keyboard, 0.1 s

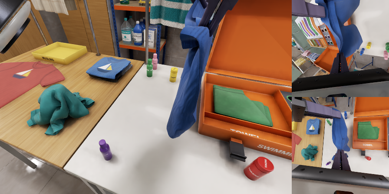R 100 56 236, -8 93 36, 88 23 -41, 3. L 132 46 388, 68 73 7, -68 59 43, 3. Base. Head -5 42. Camera 1178, 0 67 74, 100 0 0

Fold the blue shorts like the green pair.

R> x3 L> x3
